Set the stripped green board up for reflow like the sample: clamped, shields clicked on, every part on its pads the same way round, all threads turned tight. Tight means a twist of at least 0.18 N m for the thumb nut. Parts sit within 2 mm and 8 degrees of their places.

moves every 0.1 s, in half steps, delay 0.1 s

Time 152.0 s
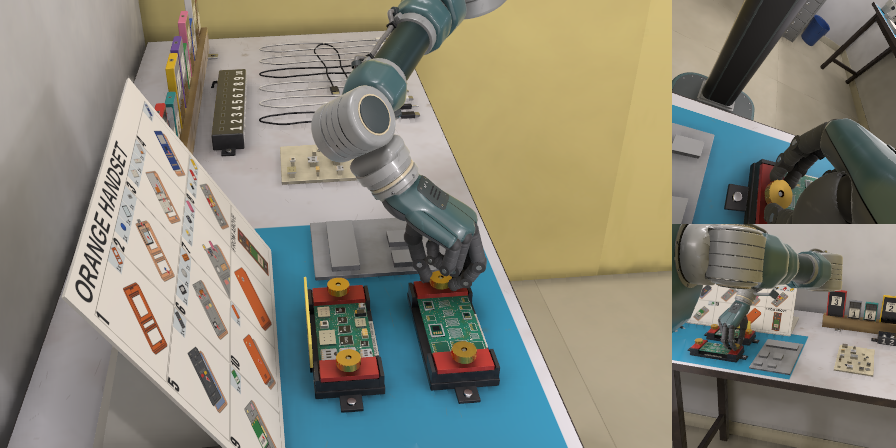C532 R528643444500600500593500463018t514530624i523562624m506564624r490540560l479540555e543571515

R503500497500618500500t503512496r500501498l500501498
R501498496497610501500e538478578
R501498496497598501500
R501498496499584502500t502512497r499501499l500501499e515464538
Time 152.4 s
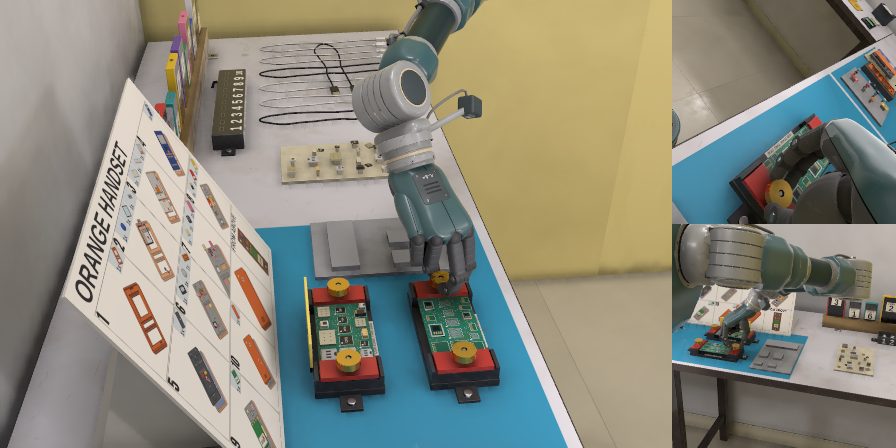C532 R529643444500600501537501407018t515531624i523563624m506564624r490540557l478541552e551569533

R501500496499570502500e506466522
R501498496499564502500
R503498497498566499500r500502499l500500499
R504500495498570499500
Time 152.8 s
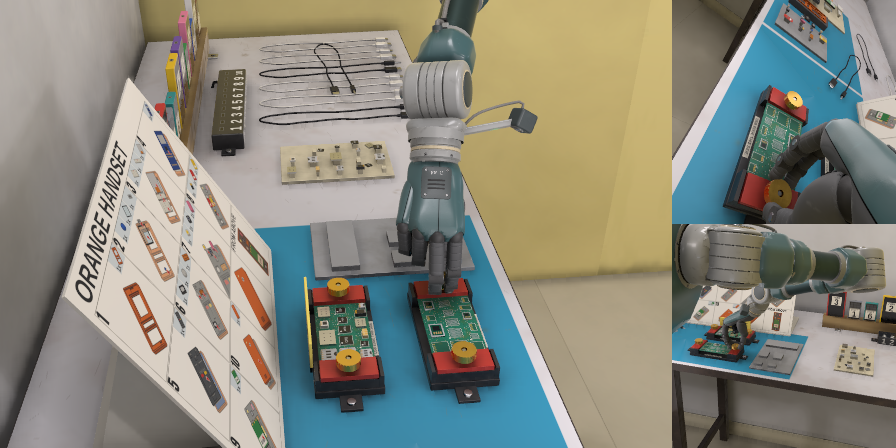C532 R529643443500600501485501401018t516530624i523563624m506564624r490541557l478542551e553563539

R501500496500572500500
R500500496500576500500
R500500496500592500500
R500500496500610500500e507580460
